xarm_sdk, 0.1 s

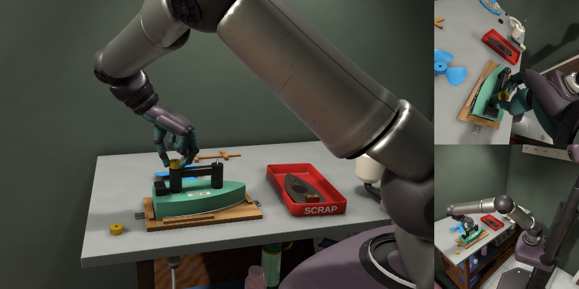R 552 95 129, 1 0 -100, -43 -90 -1, 17, tips 15 30 124, 23 63 125, 6 62 125, -10 43 56, -22 42 51. Base. Camera -133 435 426, 79 -52 -32, -54 -84 1
arm.set_servo_cartesian([551.9, 95.2, 128.8, -179.4, -0.6, -25.5])
arm.set_gripper_position(155)
arm.move_thumb(14.9, 30.1, 124.5)
arm.move_index(23.5, 63.5, 124.5)
arm.move_middle(6.3, 61.7, 124.7)
arm.move_ring(-9.8, 42.7, 56.0)
arm.move_little(-22.2, 42.2, 50.9)
base.move(0.0, 0.0, 0.0)

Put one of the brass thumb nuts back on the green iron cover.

arm.set_servo_cartesian([551.4, 94.7, 127.9, -179.9, 0.0, -55.0])
arm.set_gripper_position(27)
arm.move_thumb(15.4, 34.6, 123.5)
arm.move_index(23.5, 61.5, 124.0)
arm.move_middle(6.3, 59.7, 124.2)
arm.move_ring(-9.9, 42.1, 56.4)
arm.move_little(-21.9, 42.2, 51.0)
base.move(-0.1, -0.2, 0.0)
